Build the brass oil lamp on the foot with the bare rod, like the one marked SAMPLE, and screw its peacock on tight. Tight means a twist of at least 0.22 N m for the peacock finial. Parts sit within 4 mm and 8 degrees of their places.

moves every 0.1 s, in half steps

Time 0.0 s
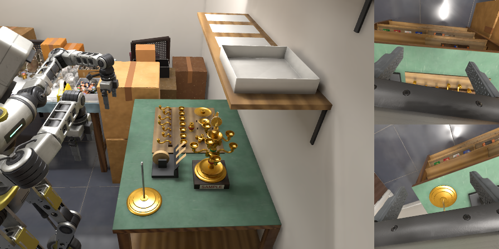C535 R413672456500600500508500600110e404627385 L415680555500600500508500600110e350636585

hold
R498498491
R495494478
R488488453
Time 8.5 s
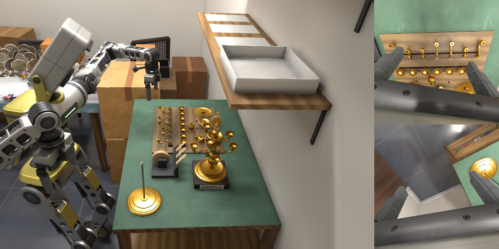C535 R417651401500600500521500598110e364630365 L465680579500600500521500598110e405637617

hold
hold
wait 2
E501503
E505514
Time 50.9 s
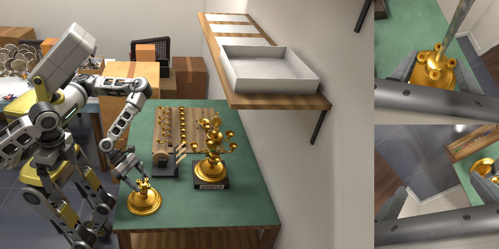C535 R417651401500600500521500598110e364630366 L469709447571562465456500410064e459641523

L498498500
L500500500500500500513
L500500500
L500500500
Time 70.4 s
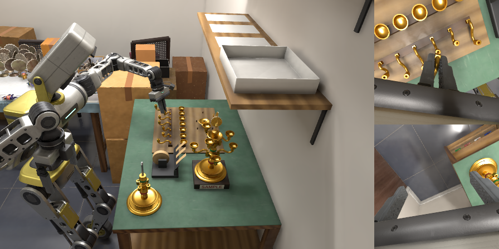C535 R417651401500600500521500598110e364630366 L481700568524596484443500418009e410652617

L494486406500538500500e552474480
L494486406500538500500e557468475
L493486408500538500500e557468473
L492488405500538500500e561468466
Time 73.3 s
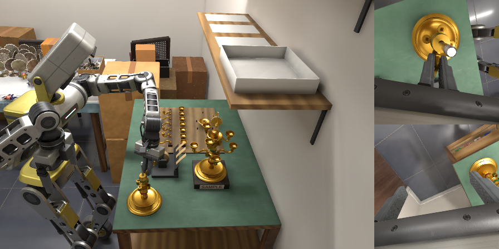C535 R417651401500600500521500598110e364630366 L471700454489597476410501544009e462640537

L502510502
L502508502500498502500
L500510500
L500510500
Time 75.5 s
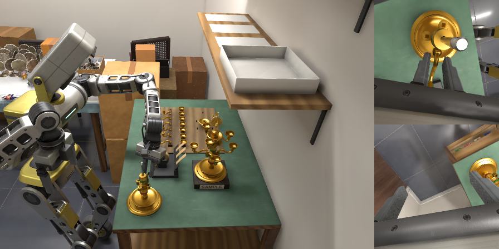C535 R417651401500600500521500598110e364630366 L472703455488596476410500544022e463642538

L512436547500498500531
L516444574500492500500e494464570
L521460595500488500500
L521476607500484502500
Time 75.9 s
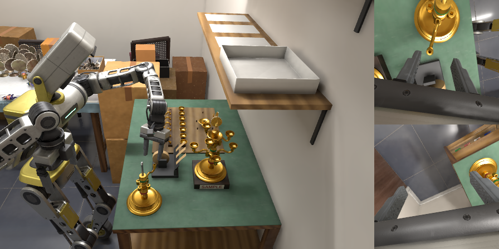C535 R417651401500600500521500598110e364630366 L476691473490596475407500538053e461636553

L520488609500478502500
L520494609498476502500
L520500609498476500500
L520502609498474500500e458506592
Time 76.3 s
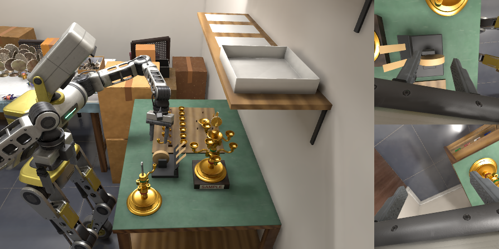C535 R417651401500600500521500598110e364630366 L480690496494596472402500520053e456637575

L520504609500474502500e453506585
L520506609498476502500e448512582
L520510611498476500500
L518512610498474500500
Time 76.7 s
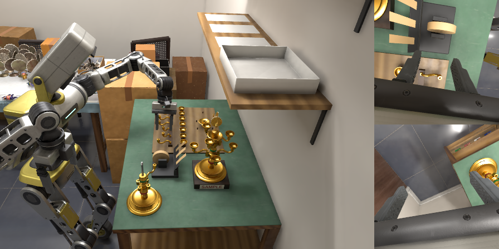C535 R417651401500600500521500598110e364630366 L485692520500595469400500501053e444640594

L518514609500474500500
L518516609500474500500
L520516609498474500500
L520516609498476500500
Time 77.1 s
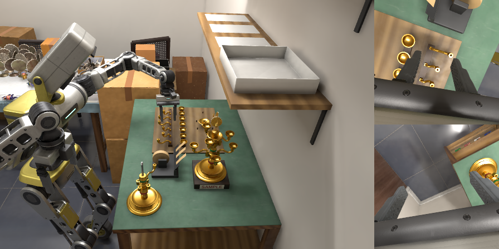C535 R417651401500600500521500598110e364630366 L489695544506595468402500482053e432645606

L520518609498476500500
L518520609498474500500
L518520609498474500500
L520520609498474500500
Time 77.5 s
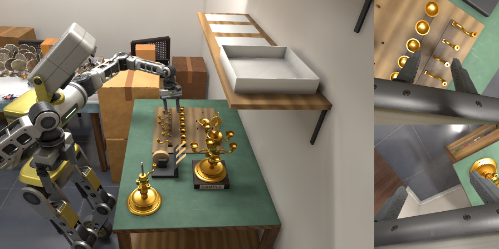C535 R417651401500600500521500598110e364630366 L493699567512594468407500464053e421649613

L520522609500474498500
L518524609500474498500
L518526609498474498500
L521528607498474500500
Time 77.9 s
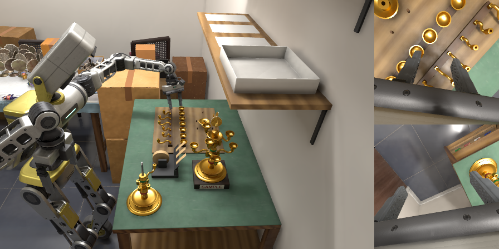C535 R417651401500600500521500598110e364630366 L497704588519593470414500448053e415652615

L521530607498476500500
L521532607500478498500
L519536605500480498500
Re498500500 L519540594500486498500e533496487
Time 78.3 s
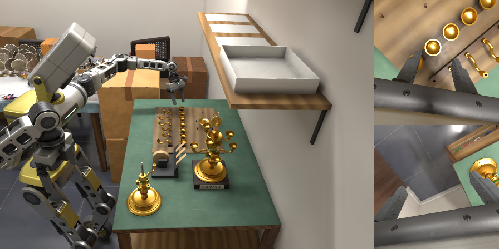C535 R417651401500600500521500598110e364630366 L501712613524593472425500434053e417653615

L517542582500492498500
L515536553500496498500
L508534524
L503518507
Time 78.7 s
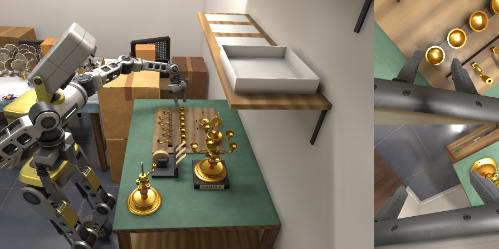C535 R417651401500600500521500598110e364630366 L504719623525593472426500432053e425653611

hold
hold
hold
L504508499
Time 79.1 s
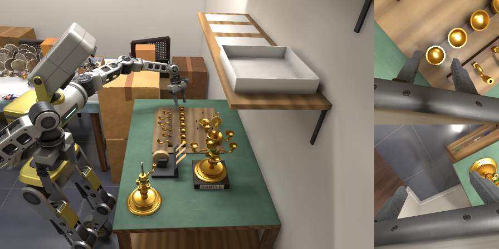C535 R417651401500600500521500598110e364630366 L504720623526593473427500432053e425653611

L505520497
L505532495
L505538495
L505532495
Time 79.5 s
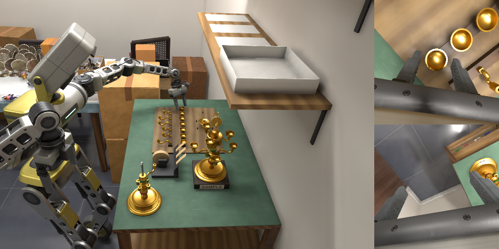C535 R417651401500600500521500598110e364630366 L505726622526593473427500432053e427655609

L503522496
hold
L500502500
hold
hold
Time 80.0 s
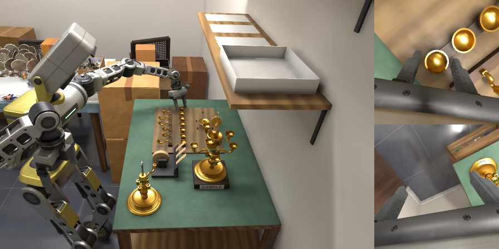C535 R417651401500600500521500598110e364630366 L505728622526593473427500432053e428656609

L500500500500500502460
L500500500500500502460
L500500500500500500460
L500500500500500500490
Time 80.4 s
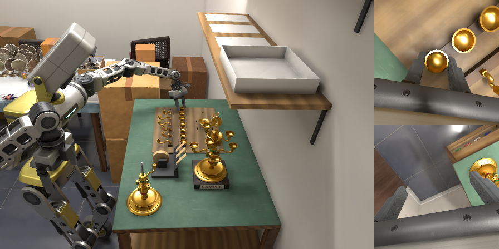C535 R417651401500600500521500598110e364630366 L505728622525593473427500432037e429656609

L500500500500500500490
L500500500500500500490
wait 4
L500490500
L500476498
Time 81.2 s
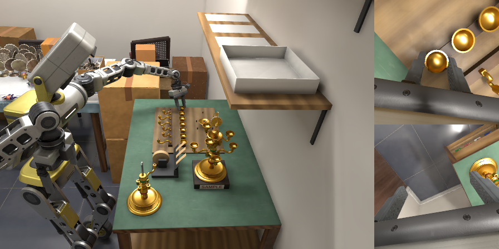C535 R417651401500600500521500598110e364630366 L505727622525593473427500432037e428656609

L498458488
L495448471
L489446443500506500500
L486452416500512500500
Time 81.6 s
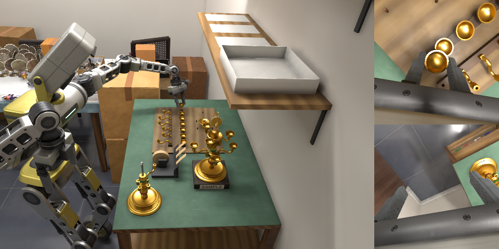C535 R417651401500600500521500598110e364630366 L504716613525593472425500434037e422653612

L482458402498518500500
L481462397498524500500
L481466395498528500500
L481468393498528500500
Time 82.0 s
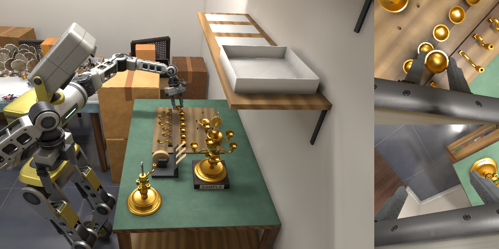C535 R417651401500600500521500598110e364630366 L500709591520593468414500449037e417652614

L481470395498528500500
L483472396498530500500
L481474395498530502500e522486488
L481474393498528500500e529480485
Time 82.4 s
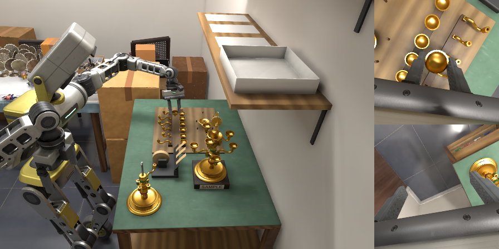C535 R417651401500600500521500598110e364630366 L496703568512592464405500468037e420650613

L481474393498528500500e533484483
L481476395498528500500e538486478
L481478395498528502500
L481476395498528500500
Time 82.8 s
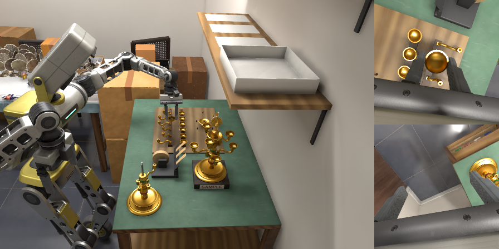C535 R417651401500600500521500598110e364630366 L492697545504592461401500489037e428646608

L481478395498528500500
L481480395498528500500
L481480393498528500500
L481480393498528500500
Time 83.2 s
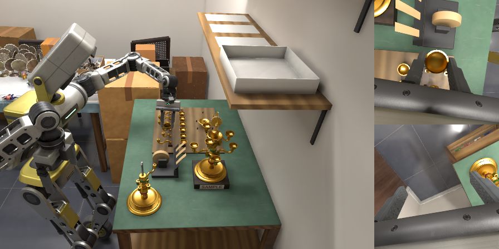C535 R417651401500600500521500598110e364630366 L488693525497592460400500507037e440643599

L481482395498528502500e555476436
L481484395498528502500
L483486396498528500500
L481488395498528500500
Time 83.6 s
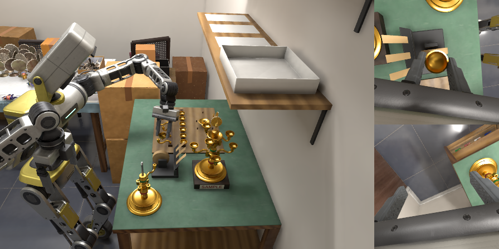C535 R417651401500600500521500598110e364630366 L483690500487591461405499531037e451639585

L481488393498524500500
L481494395498520500500
L482502402498514500500
L486510414498508500500e520494428
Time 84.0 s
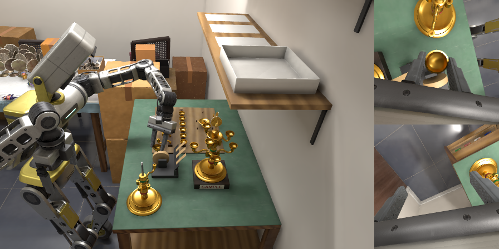C535 R417651401500600500521500598110e364630366 L479689478482591462410500543037e459638566

L491518446498504500500e512498453
L496522477e505506483
L499514494e503508494
hold
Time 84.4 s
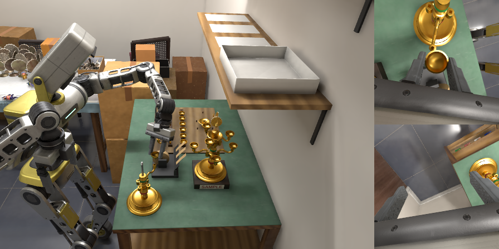C535 R417651401500600500521500598110e364630366 L478693473481591462410500544037e461639560

L500500500
hold
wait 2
L500500498
L501500494
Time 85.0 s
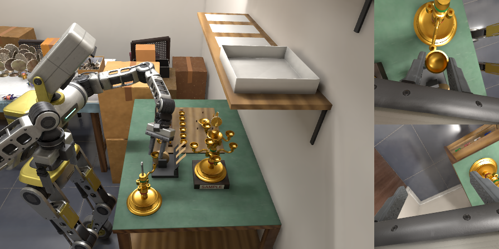C535 R417651401500600500521500598110e364630366 L478693473481591462410500544037e461639560

L500500490
L500502488
L500502488
L500502488
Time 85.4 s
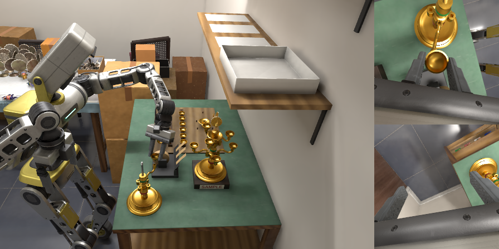C535 R417651401500600500521500598110e364630366 L478693470481591462410500544037e461639558

L500502488
L500502490
L500504490
L499506492
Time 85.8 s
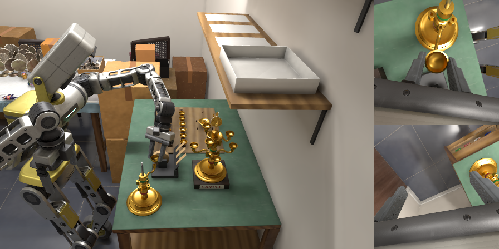C535 R417651401500600500521500598110e364630366 L478694468481591462410500544037e462639556

L499508494
L499510496
L498510498
L500510500
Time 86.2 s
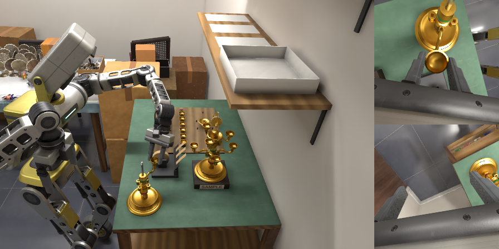C535 R417651401500600500521500598110e364630366 L478696467481591462410500544037e462640555

L500512500
L500510500
L500508500
hold
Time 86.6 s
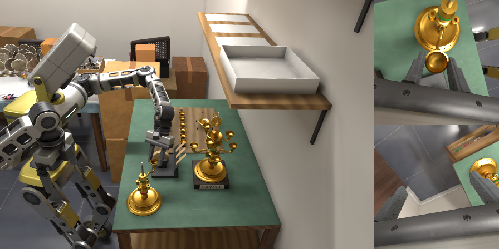C535 R417651401500600500521500598110e364630366 L478698467481591462410500544037e462641555

hold
hold
L500500500502500500513
hold
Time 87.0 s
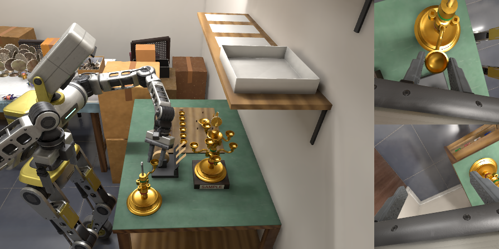C535 R417651401500600500521500598110e364630366 L478698467481591462410500544050e462641554

hold
hold
hold
hold
L503486507
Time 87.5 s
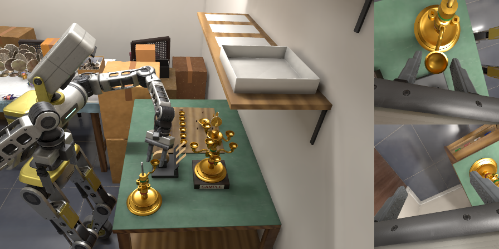C535 R417651401500600500521500598110e364630366 L478698467481591463410499544050e462641554

L505474517500500500478
L508468546500494500500
L509472579500486500500
L509484605500468500500
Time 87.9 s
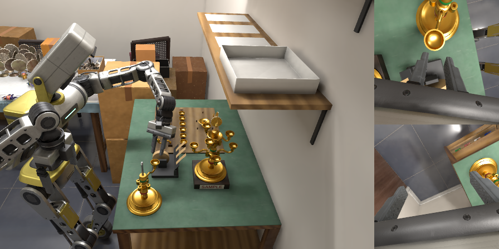C535 R417651401500600500521500598110e364630366 L480692479485591461407500537028e460639563

L507496615502452500500e454484614
L504506618504442501500
L504508620506438501500
L504514622506436501500
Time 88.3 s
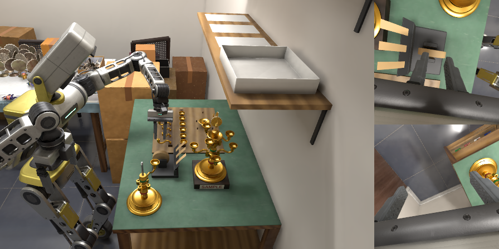C535 R417651401500600500521500598110e364630366 L481693502499592460400499500028e449637588

L506516621506434501500
L506518621506434501500
L506518623506434503500
L504520622504434503500
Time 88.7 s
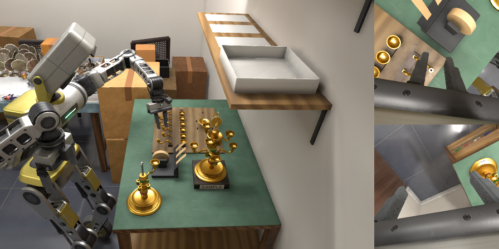C535 R417651401500600500521500598110e364630366 L482696528517593468412499453028e432642605

L504522622504434503500
L504526622505432505500
L506528623505432505500
L506530623503434505500
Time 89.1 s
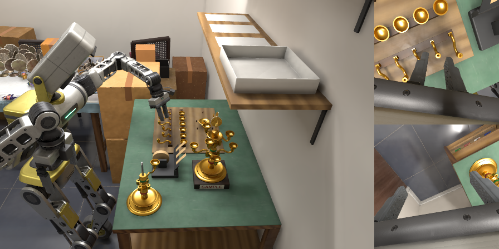C535 R417651401500600500521500598110e364630366 L483702558528594483451499413028e416649615

L506530623503434505500
L504534620503434505500
L505538616501440504500
L506544607502454502500e469518505
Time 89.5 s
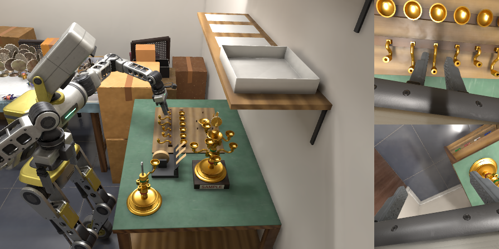C535 R417651401500600500521500598110e364630366 L484710583529596497495499400028e405654618

L507546590502470502500e479516503
L507540556502486500500e488508500
L506532525e498502500
L503518507500500500500
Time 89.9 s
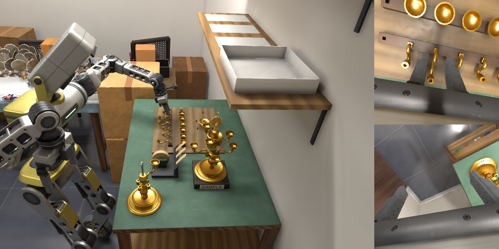C535 R417651401500600500521500598110e364630366 L486718594529596501505500400028e403656619

hold
hold
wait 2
L500510498
L502522498
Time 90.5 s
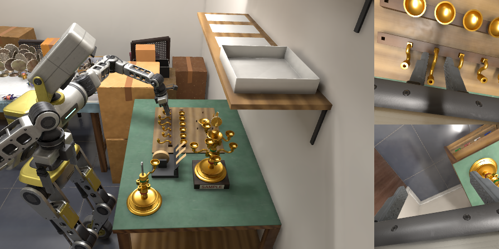C535 R417651401500600500521500598110e364630366 L486719594529596501505499400028e403656619

L504538499502500500500
L506548499
L506540501
L504526501500500498500
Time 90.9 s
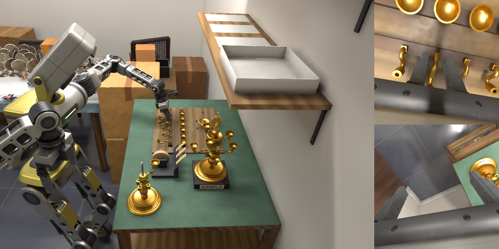C535 R417651401500600500521500598110e364630366 L487728594528596502505500400028e407655618

L502512500
hold
hold
L500502500500500500472
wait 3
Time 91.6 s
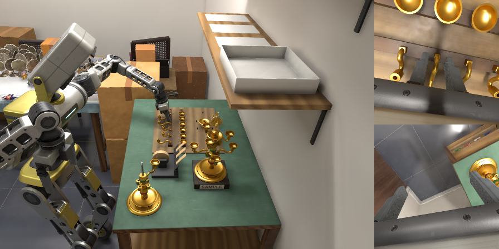C535 R417651401500600500521500598110e364630366 L487729594530596501505500400028e407655618

hold
hold
hold
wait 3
L500490500
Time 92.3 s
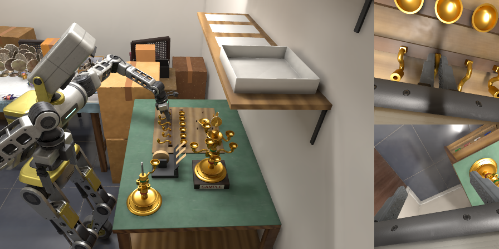C535 R417651401500600500521500598110e364630366 L487729594530596502505500400009e407655618

L500474498
L499450492
L497432479500502500500
L492428450500504500500
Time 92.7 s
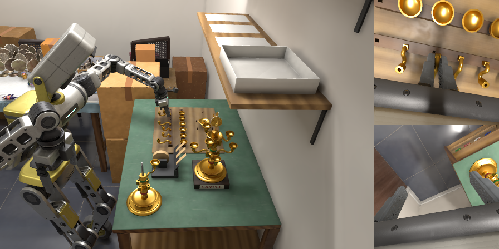C535 R417651401500600500521500598110e364630366 L487722593530596502505500400009e405655618

L489432423500506502500
L485442406500508502500
L483452398500510502500
L481462393500512502500
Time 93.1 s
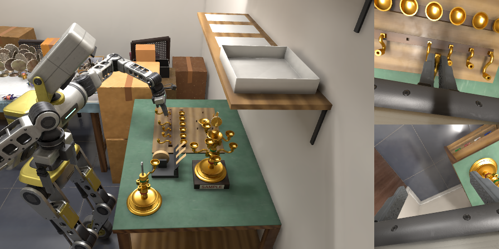C535 R417651401500600500521500598110e364630366 L483707573529596500498500400009e410653617

L482468391500514500500
L482472391500514500500e564464470
L482474389498512502500
L482476390498512502500
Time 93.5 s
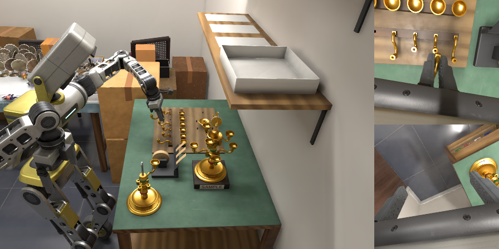C535 R417651401500600500521500598110e364630366 L480700549528596497489500401009e424645611

L480480389500514502500
L480482387500514500500
L480484387500512502500
L480486389500512502500e570464419
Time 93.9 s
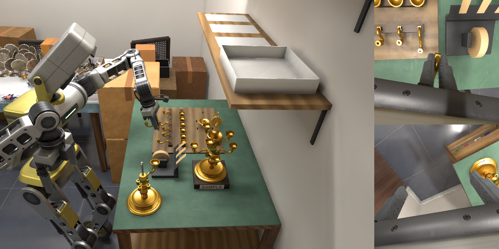C535 R417651401500600500521500598110e364630366 L475697525527596495479501402009e441638597

L482486390498512500500e562462411
L482488388498514500500e556470406
L480490387500514502500e551476399
L480492387500512502500e544482398
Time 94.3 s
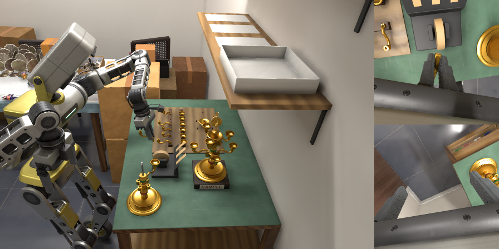C535 R417651401500600500521500598110e364630366 L471694501526596492470500405009e453631576

L480494387500512500500e534484394
L480496387500514500500e526490393
L480498387498514500500e518496393
L480502387498512500500e512502394
